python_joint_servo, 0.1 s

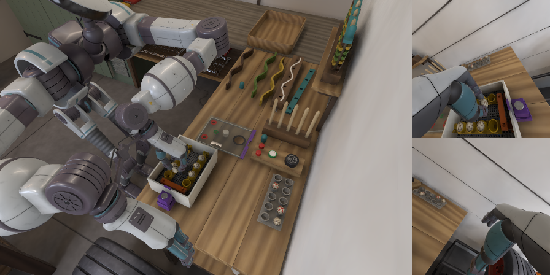R joints 135 74 -84 100 -100 74 -154, 751 -484 283, -1 0 -100, 100 0 -1, 119, tips 21 -14 152, 30 130 154, 6 130 155. L joints 132 3 -95 108 64 -101 122, 612 -224 136, 3 -3 -100, -95 -31 -1, 8, tips 21 -38 153, 24 -76 155, 9 -55 81. Torso joints 352. Base. Camera 930 -586 880, -29 56 -78, 90 44 -2
right.servo_j([2.355, 1.300, -1.464, 1.748, -1.741, 1.296, -2.680])
right.gripper.move(0.119)
right.move_thumb(0.021, -0.014, 0.152)
right.move_index(0.030, 0.130, 0.154)
right.move_middle(0.006, 0.130, 0.155)
left.servo_j([2.302, 0.053, -1.664, 1.883, 1.120, -1.768, 2.126])
left.gripper.move(0.008)
left.move_thumb(0.021, -0.038, 0.153)
left.move_index(0.024, -0.076, 0.155)
left.move_middle(0.009, -0.055, 0.081)
torso.move(0.352)
base.move(0.000, 0.000, 0.000)

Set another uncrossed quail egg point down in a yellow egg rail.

right.servo_j([2.357, 1.298, -1.463, 1.746, -1.741, 1.297, -2.680])
left.servo_j([2.355, -0.010, -1.720, 1.892, 1.242, -1.797, 2.322])
left.gripper.move(0.000)
left.move_thumb(0.022, -0.044, 0.152)
left.move_index(0.024, -0.070, 0.154)
torso.move(0.351)
